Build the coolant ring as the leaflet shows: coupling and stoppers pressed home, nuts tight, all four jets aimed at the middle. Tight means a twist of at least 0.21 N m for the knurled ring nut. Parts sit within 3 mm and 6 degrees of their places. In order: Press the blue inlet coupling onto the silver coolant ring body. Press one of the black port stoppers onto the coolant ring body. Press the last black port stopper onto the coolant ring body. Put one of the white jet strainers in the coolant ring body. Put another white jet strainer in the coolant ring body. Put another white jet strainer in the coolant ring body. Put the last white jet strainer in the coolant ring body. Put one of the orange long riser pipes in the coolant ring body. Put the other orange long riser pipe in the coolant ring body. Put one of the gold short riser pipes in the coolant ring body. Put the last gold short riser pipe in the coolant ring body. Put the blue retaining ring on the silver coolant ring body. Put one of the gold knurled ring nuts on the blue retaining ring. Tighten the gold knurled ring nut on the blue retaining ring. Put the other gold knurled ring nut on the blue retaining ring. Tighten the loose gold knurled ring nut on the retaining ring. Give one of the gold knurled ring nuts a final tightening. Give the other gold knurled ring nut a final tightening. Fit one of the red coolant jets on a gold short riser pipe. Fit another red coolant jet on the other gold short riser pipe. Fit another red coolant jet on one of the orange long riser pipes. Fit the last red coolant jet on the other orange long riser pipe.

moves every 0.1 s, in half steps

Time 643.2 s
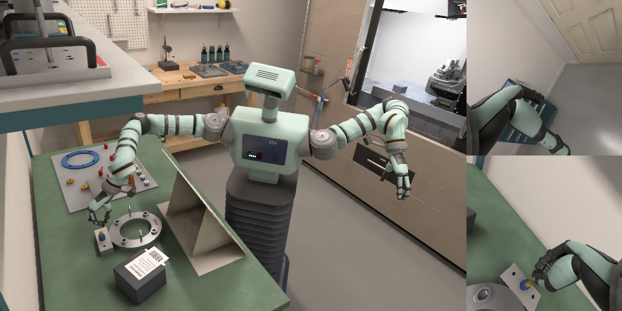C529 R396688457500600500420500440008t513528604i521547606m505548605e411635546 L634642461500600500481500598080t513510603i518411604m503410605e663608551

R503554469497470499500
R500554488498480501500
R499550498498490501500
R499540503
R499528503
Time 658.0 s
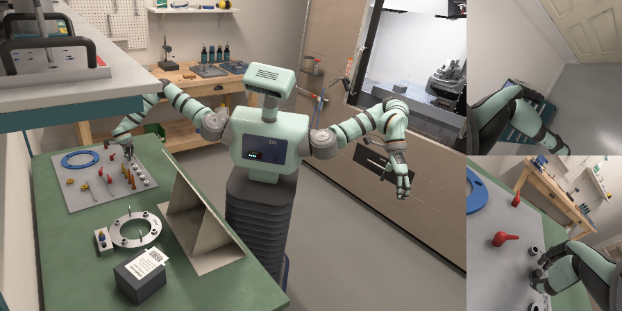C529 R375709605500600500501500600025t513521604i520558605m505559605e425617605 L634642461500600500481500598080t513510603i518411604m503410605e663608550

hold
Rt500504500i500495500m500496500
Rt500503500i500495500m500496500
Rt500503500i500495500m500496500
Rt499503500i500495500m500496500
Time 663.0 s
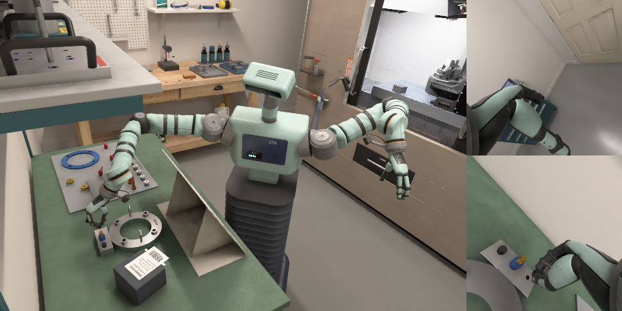C529 R387701470500600500413500451008t513528604i519547605m506549605e409638554 L633642461500600500481500598080t513510603i518411604m503410605e663608551

R502516504
hold
hold
Rt501515494
hold
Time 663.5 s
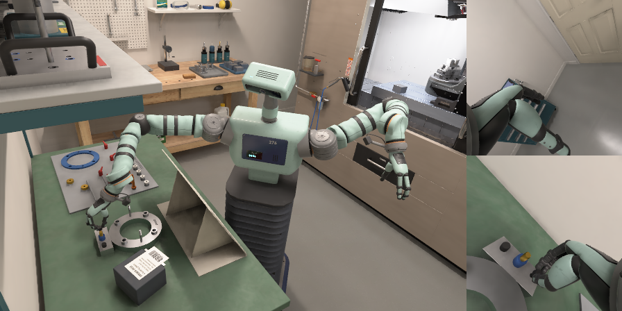C529 R387704470500600500413500451008t513528604i519547605m506549605e409639554 L634642461500600500481500598080t513510603i518411604m503410605e663608551

hold
hold
hold
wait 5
R500498500
R500502500
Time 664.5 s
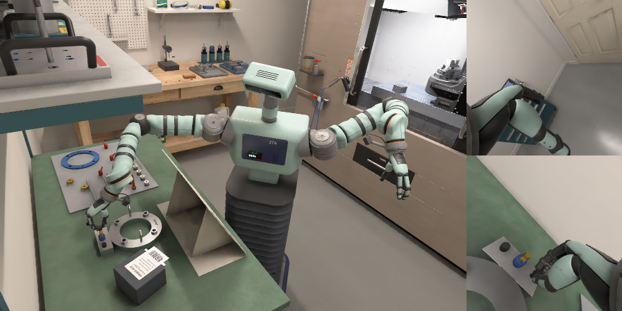C529 R387704470500600500413500451008t513528604i519547605m506549605e409640554 L634642461500600500481500598080t513510603i518411604m503410605e663608551

R500504500
R500506500
R501506502
R501506502
R501504502
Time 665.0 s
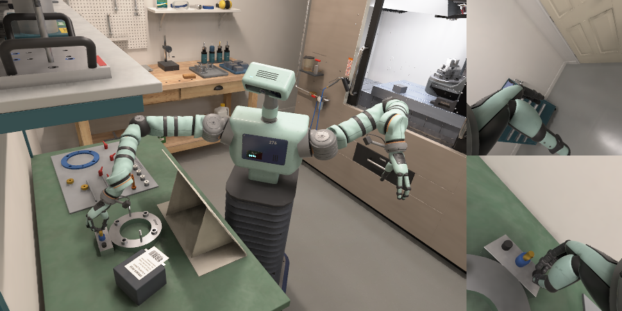C529 R387706469500600500413500451008t513528604i519547605m506549605e409641553 L634642461500600500481500598080t513510603i518411604m503410605e663608551

hold
hold
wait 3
R501498502t503522492i498488495m499491495
R501500502t503524490i498487494m499490494
R501502502t503525490i497486494m499489494
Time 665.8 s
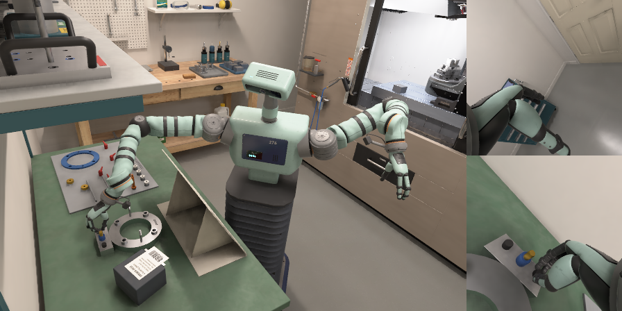C529 R387707470500600500413500451007t513529604i521546605m506549605e409641553 L634642461500600500481500598080t513510603i518411604m503410605e663608551

R501504502
R501508502
R501510502i498485493
R501512502
R501514502
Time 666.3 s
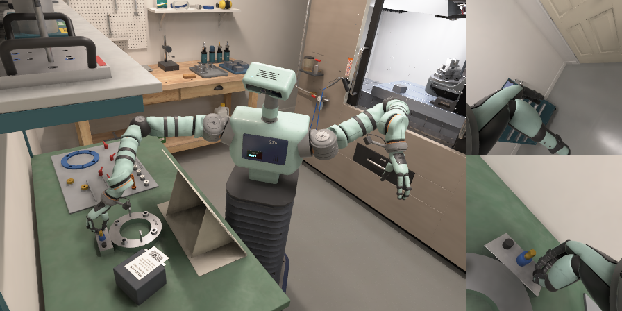C529 R387708470500600500413499451007t512529604i521546605m506550605e409642553 L634642461500600500481500598080t513510603i518411604m503410605e663608550

Ri496487494m499488494
R498500501500500500500
hold
R499500503
hold
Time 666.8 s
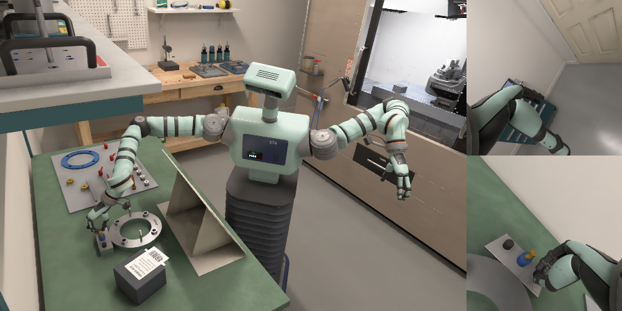C529 R387707469500600500413499451007t511528604i518547605m505550605e409642553 L634642461500600500481500598080t513510603i518411604m503410605e663608550

hold
Rt505525490i498486494
hold
R500500504502500499500
R500498504i500484493
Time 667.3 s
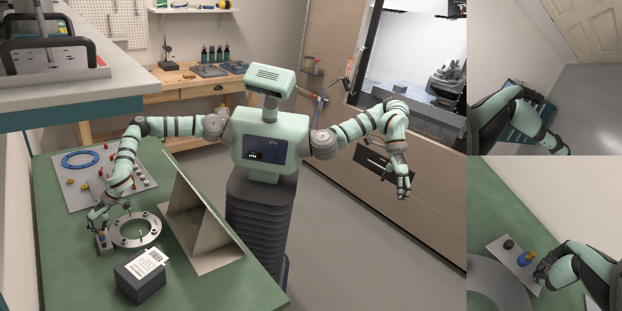C529 R387707469500600500413500451007t511529604i517548605m505550605e409641553 L634642461500600500481500598080t513510603i518411604m503410605e663608551

hold
R500498504
Rt504523489i497499499m499485492
Rt504523489i498500500m499482491
Rt504521491m499484493
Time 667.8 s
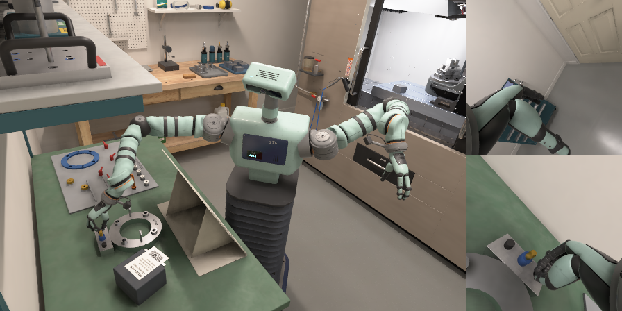C529 R387707469500600500413500451000t512533603i519538602m503551606e409641553 L634642461500600500481500598080t513510603i518411604m503410605e663608550

Rt502509497i500499500m501492497
R495498503t500498501m502500500
Rt500497500i501500499m503502500
R496496502t500498500i501501500m501502500
R497484504t500498500i502503500m501503500
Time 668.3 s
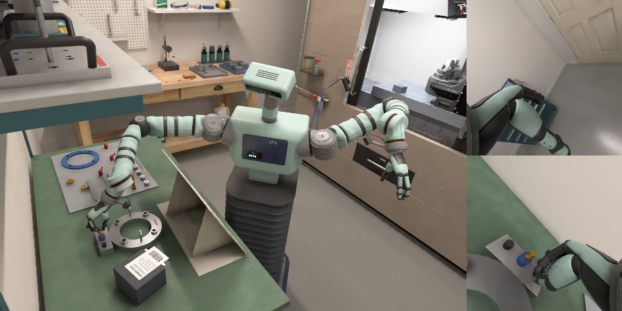C529 R387706469500600500413500451004t512529604i520539602m504553606e409641553 L634642461500600500481500598080t513510603i518411604m503410605e663608550

R497466504t500496500i502506501m501504500
R499454503t500491500i502515502m501509499
R501450502t500490500i501516502
R503454501i499515502m500504499
R503458501m500501500
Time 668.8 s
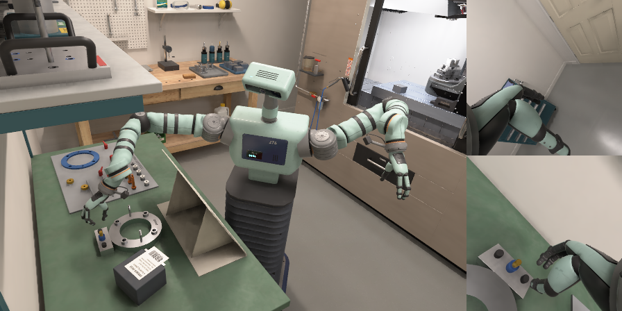C529 R387695470500600500413500451027t512519604i522557604m505561605e409637555 L634642461500600500481500598080t513510603i518411604m503410605e663608551

R501472502i498505501
hold
hold
hold
B499499502
B494494513
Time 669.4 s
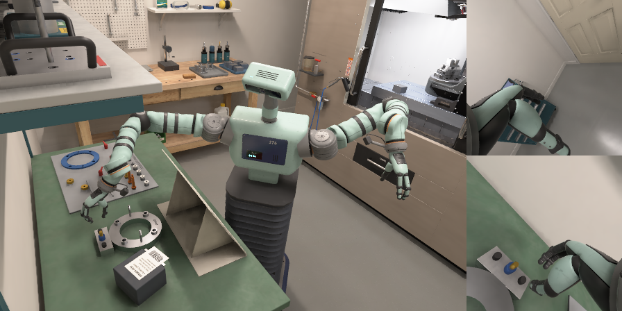C529 R387693469500600501413500451030t512518604i520560605m505561605e409635555 L634642461500600500481500598080t513510603i518411604m503410605e663608551

B486486530
B478479546
B473474556
B472473559
B474475555
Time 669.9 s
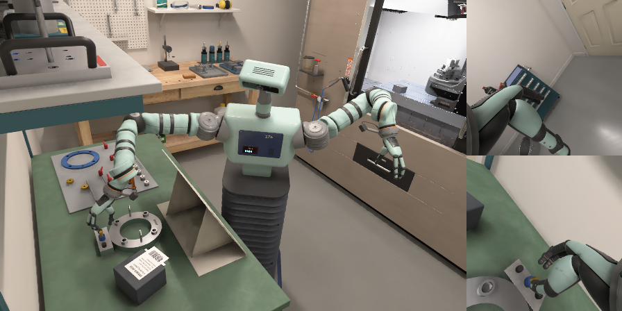C529 R397692458500600500423500436030t512518604i520560605m505561605e404635546 L642641494500600499464501593080t513510603i518411604m503410605e655608586

Ri500501500 B479480545
B487487529
hold
hold
hold
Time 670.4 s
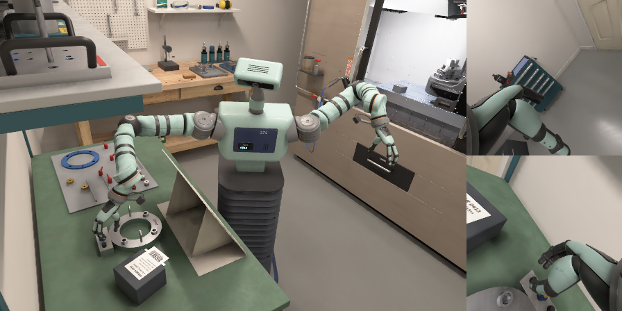C529 R404693452500600501429500430031t512518604i520561605m505561605e403635540 L644642509500600500456500590080t513510603i518411604m503410605e649608603

hold
hold
hold
hold
hold
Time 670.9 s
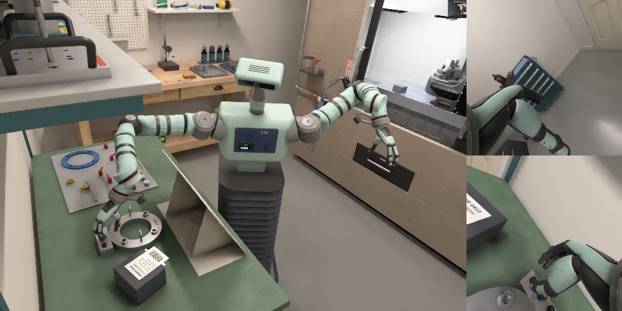C529 R404693452500600500429500430031t512518604i520561605m505561605e403635540 L644642509500600500456500590080t513510603i518411604m503410605e649608603

hold
hold
R501480514t501497500i500503500m500503500
R500464527500502500500
R501470539500512500500m500502500
